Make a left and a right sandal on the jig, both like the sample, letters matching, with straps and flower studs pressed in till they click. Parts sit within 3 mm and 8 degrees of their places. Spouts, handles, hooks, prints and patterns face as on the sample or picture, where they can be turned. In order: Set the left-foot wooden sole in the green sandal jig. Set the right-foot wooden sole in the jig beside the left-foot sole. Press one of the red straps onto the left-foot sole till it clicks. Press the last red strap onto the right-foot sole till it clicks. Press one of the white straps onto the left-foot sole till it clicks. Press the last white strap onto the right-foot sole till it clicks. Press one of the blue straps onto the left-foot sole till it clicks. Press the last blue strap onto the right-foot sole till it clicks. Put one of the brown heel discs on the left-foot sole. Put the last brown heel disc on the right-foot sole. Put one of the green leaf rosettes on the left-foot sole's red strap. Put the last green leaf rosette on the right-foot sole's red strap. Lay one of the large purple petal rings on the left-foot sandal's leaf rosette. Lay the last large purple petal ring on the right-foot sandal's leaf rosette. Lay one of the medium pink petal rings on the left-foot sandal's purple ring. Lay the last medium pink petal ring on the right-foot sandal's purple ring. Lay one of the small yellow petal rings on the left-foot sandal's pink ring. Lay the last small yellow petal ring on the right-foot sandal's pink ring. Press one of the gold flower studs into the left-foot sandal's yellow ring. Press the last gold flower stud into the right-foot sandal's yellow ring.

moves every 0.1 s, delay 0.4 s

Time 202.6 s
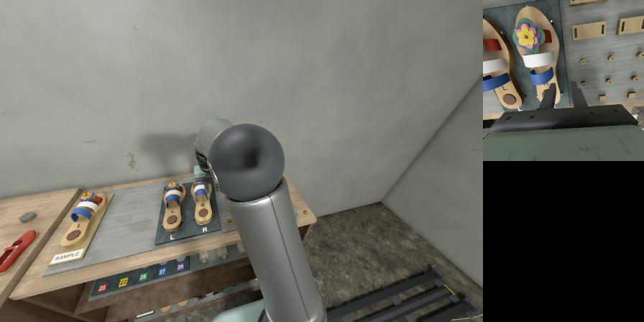C537 R471631364500600500597500522029e501533290

R516524483
R509522490
R504516496
R501509499
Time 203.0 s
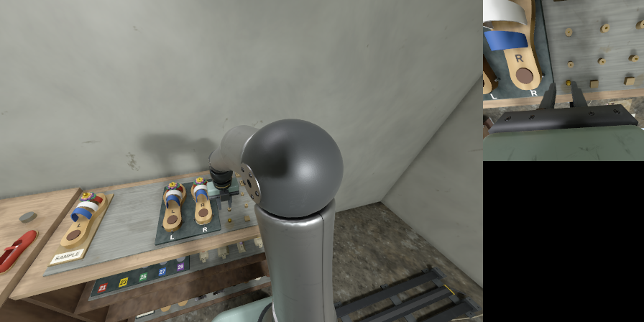C537 R484638349500600500597500525029e512528281

R500503500500499500500
hold
hold
hold
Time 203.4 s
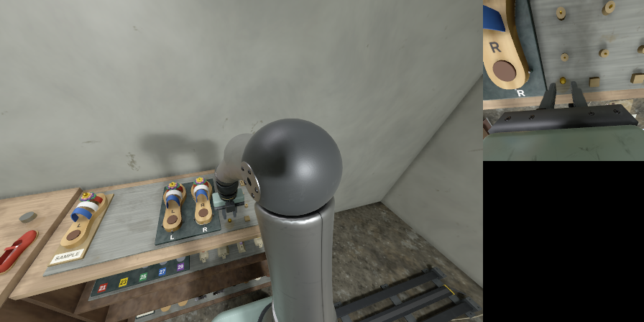C537 R488647346500600500597500524029e512528282

R499504500
R498509500
R499512500
R500512500500501500500
R500511500
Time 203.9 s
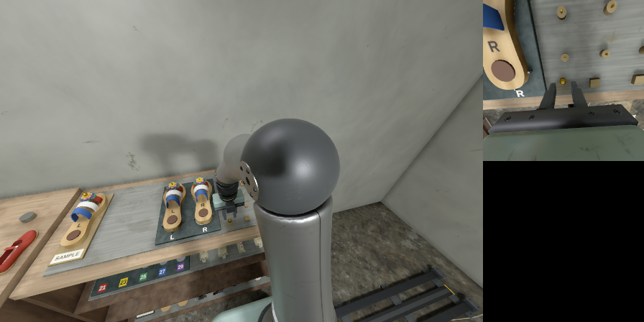C537 R488647346500600500597500525029e512528282

R500509500
hold
hold
R500500500500500500471
